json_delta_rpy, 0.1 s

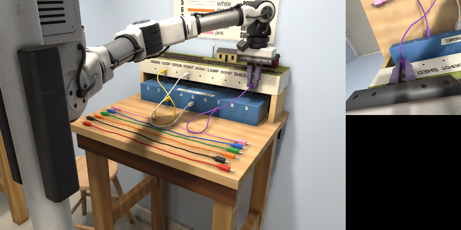R 869 -156 131, 0 0 -100, -1 100 0, 11. Base. Camera -59 -447 407, 77 50 -38, 55 -84 1

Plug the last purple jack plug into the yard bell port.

{"arm": {"grip": 0.23}}
